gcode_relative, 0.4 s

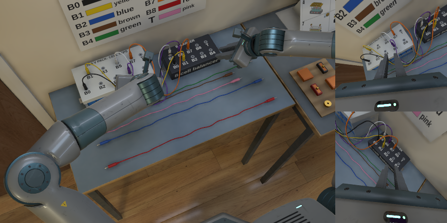R 708 -228 142, 58 23 -78, 59 -78 21, 19. L 700 123 203, 66 4 -75, -28 -92 -29, 19. Base. Camera 120 213 1101, 42 -16 -89, -40 -92 -3

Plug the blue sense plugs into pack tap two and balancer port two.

T1 G91 G1 X-50.0 Y-40.7 Z17.9 A-16.1 B13.6 C10.3 S19.2
T2 G91 G1 X-56.1 Y50.7 Z12.2 A12.6 B18.2 C-14.3 S19.2
